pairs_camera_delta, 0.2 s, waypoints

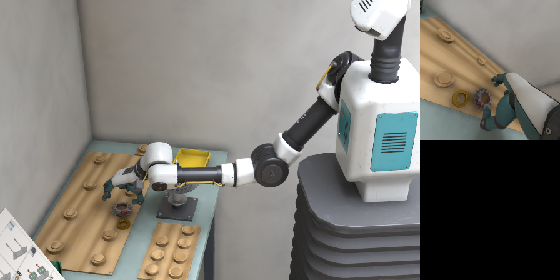R -255 186 1929, -4 78 62, -95 -23 23, 78, tips 16 17 107, 22 113 121, 4 106 125, -10 40 66, -21 39 60. Base. Camera 1208, 0 -85 -52

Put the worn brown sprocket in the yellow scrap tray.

position x=-1 y=-11 z=-6 rotation rx=-0.6 ry=-0.9 rz=+0.5 grip=+1 thumb thumb_x=+0 thumb_y=+0 thumb_z=+0 index index_x=+0 index_y=+0 index_z=+0 middle middle_x=+0 middle_y=+0 middle_z=+0 little little_x=+0 little_y=+0 little_z=+0 | base forward=+0 left=+0 turn_left=+0.0
